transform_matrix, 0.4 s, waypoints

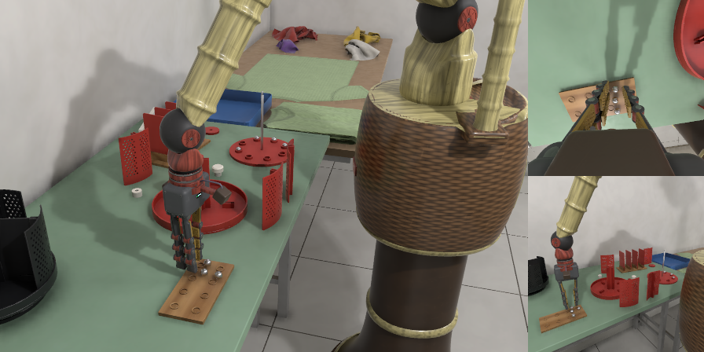R 562 334 45, -1 -1 -100, -37 -93 1, 28. Base. Camera 376 1228 699, 4 -89 -46, -100 -5 1
matrix: 0.927 -0.374 -0.007 0.562 -0.374 -0.927 -0.006 0.334 -0.004 0.008 -1.000 0.045; gripper: 0.028
base: 0.000 0.000 0.000

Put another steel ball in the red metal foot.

matrix: 0.923 -0.385 0.002 0.562 -0.385 -0.923 -0.006 0.334 0.004 0.005 -1.000 0.032; gripper: 0.010
base: 0.000 0.000 0.001
